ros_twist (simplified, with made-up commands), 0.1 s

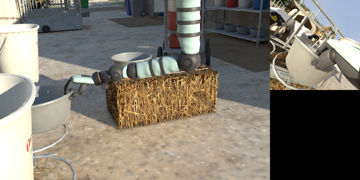R 486 133 595, 58 24 -78, 72 30 63, 0, tips 15 39 123, 21 53 125, 5 50 125, -11 50 122, -30 56 109. Base. Camera -170 1169 1037, 30 -89 -34, -95 -30 -4

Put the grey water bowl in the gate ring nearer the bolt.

twist: {linear: {x: 0.108, y: 0.087, z: -0.124}, angular: {x: 0.02, y: 0.01, z: 0.23}}
gripper: {position: 0.000}
thumb: {thumb_x: 0.000, thumb_y: 0.000, thumb_z: 0.000}
index: {index_x: 0.000, index_y: 0.000, index_z: 0.000}
middle: {middle_x: 0.000, middle_y: 0.000, middle_z: 0.000}
ring: {ring_x: 0.000, ring_y: 0.000, ring_z: 0.000}
little: {little_x: 0.000, little_y: 0.000, little_z: 0.000}
cmd_vel: {linear: {x: 0.000, y: 0.000}, angular: {z: 0.00}}
